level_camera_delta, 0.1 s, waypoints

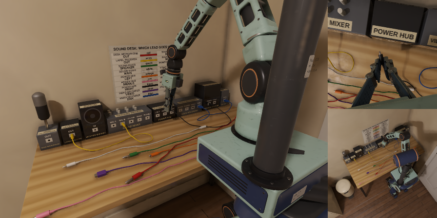R 16 330 868, -14 98 10, 60 1 80, 12. Base. Camera 437, -1 36 93, 100 2 0

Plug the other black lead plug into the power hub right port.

R524506511500518500494 B500500500
